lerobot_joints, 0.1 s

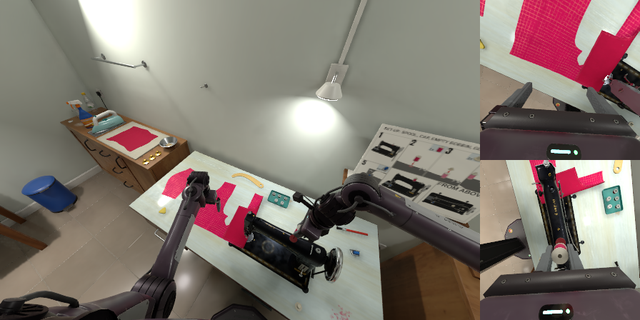R joints 54 60 -68 118 -76 -18 81, 410 -180 1075, 12 20 -97, 86 -50 1, 28. L joints 14 0 -3 82 4 -96 -2, 524 211 966, 0 0 -100, 0 -100 0, 110. Torso joints 944. Base. Camera 139 7 1660, 73 8 -68, 11 -99 0
{"right_j1.pos": 54.5, "right_j2.pos": 59.5, "right_j3.pos": -67.6, "right_j4.pos": 118.4, "right_j5.pos": -75.7, "right_j6.pos": -18.3, "right_j7.pos": 80.9, "right_grip.pos": 25, "left_j1.pos": 13.7, "left_j2.pos": -0.2, "left_j3.pos": -2.7, "left_j4.pos": 82.4, "left_j5.pos": 4.4, "left_j6.pos": -96.0, "left_j7.pos": -1.7, "left_grip.pos": 100, "t1.pos": 944.0, "forward.pos": 0.0, "left.pos": 0.0, "turn_left.pos": 0.0}

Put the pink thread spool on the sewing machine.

{"right_j1.pos": 54.4, "right_j2.pos": 59.6, "right_j3.pos": -67.6, "right_j4.pos": 118.4, "right_j5.pos": -75.6, "right_j6.pos": -18.3, "right_j7.pos": 80.8, "right_grip.pos": 0, "left_j1.pos": 13.7, "left_j2.pos": -0.2, "left_j3.pos": -2.7, "left_j4.pos": 82.3, "left_j5.pos": 4.4, "left_j6.pos": -96.0, "left_j7.pos": -1.7, "left_grip.pos": 100, "t1.pos": 944.1, "forward.pos": 0.0, "left.pos": 0.0, "turn_left.pos": 0.0}
